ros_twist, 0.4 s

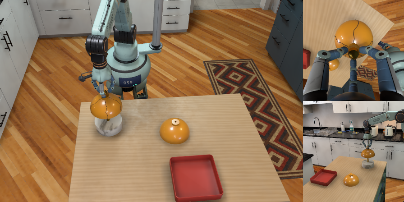R 459 -187 244, 1 0 -100, -98 21 -1, 33, tips 0 -24 147, 22 13 147, -21 12 146. Base. Camera 1434 -214 1115, -69 18 -70, 24 97 1

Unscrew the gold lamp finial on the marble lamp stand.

twist: {linear: {x: 0.000, y: 0.000, z: 0.000}, angular: {x: -0.02, y: 0.01, z: 0.77}}
gripper: {position: 0.010}
thumb: {thumb_x: 0.000, thumb_y: 0.013, thumb_z: 0.000}
index: {index_x: -0.019, index_y: -0.013, index_z: -0.002}
middle: {middle_x: 0.016, middle_y: -0.008, middle_z: 0.000}
cmd_vel: {linear: {x: 0.000, y: 0.000}, angular: {z: 0.000}}
